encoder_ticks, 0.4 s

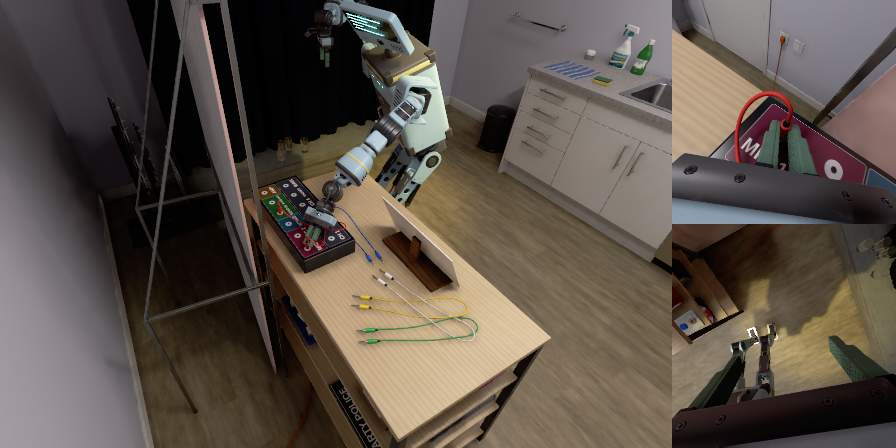R joints 15 124 34 122 -49 90 -136, 335 -322 367, 0 0 -100, 0 -100 0, 110. L joints -58 131 22 47 76 -16 79, 636 726 91, 57 53 -62, 68 -74 -1, 12. Torso joints 445. Base. Camera 784 1744 1086, -18 -73 -66, -97 24 0
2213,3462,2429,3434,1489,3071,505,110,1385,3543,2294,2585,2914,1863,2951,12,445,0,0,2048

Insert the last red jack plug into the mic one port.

2213,3466,2432,3430,1492,3071,504,110,1387,3540,2302,2587,2966,1858,2891,0,444,0,0,2048
